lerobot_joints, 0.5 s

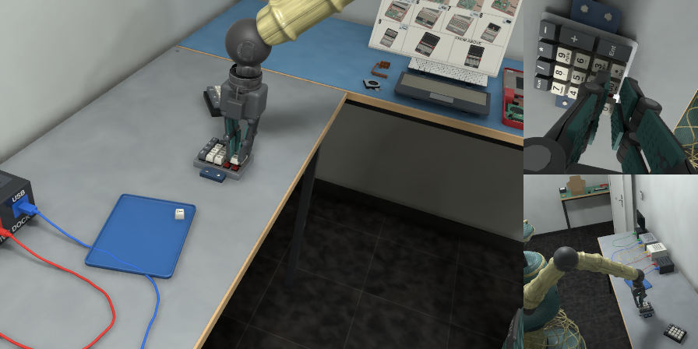R joints 141 16 18 99 -31 -50 109, 767 -197 63, 0 0 -100, -99 -13 0, 14. Torso joints 484. Camera 339 600 670, 34 -73 -60, -87 -48 10
{"j1.pos": 141.0, "j2.pos": 16.0, "j3.pos": 18.3, "j4.pos": 99.4, "j5.pos": -31.5, "j6.pos": -49.8, "j7.pos": 108.9, "grip.pos": 12, "t1.pos": 484.3}

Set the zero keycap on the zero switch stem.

{"j1.pos": 140.1, "j2.pos": 15.7, "j3.pos": 17.9, "j4.pos": 99.6, "j5.pos": -31.6, "j6.pos": -48.7, "j7.pos": 108.9, "grip.pos": 9, "t1.pos": 484.2}
